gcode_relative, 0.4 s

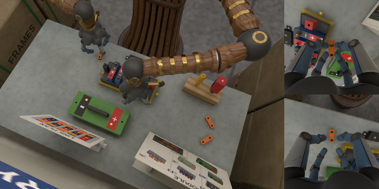R 484 -144 907, 0 0 -100, 54 84 0, 53, tips 0 -36 179, 36 0 179, 0 37 179, -36 0 179. L 674 163 967, 0 0 -100, 38 92 0, 32, tips 0 26 178, 26 0 178, 1 -25 178, -26 1 178. Base. Camera 942 303 1897, -29 -11 -95, -38 92 0

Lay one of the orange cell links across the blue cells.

T1 G91 G1 X-0.4 Y-0.2 Z0.2 A0.0 B0.0 C0.0 S53.3
T2 G91 G1 X-27.6 Y-83.7 Z13.7 A-0.1 B0.1 C-15.3 S17.1
